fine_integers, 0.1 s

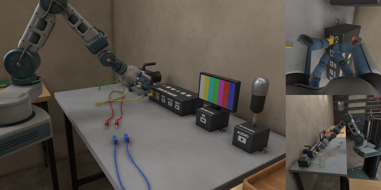R 629 -161 76, 69 -30 -65, 16 -82 55, 19, tips 0 -26 156, 12 0 151, 0 12 151, -25 0 156. Base. Camera -237 -788 391, 76 57 -31, 60 -80 0
62927,-16138,7551,24349,5045,9305,1947,0,-2632,15590,1194,0,15108,0,1214,15097,-2456,0,15613,0,0,0

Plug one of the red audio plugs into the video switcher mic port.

61266,-16242,9345,24368,5057,9316,2834,0,-2632,15690,2294,0,15508,0,2314,15497,-2585,0,15645,0,-1,-1
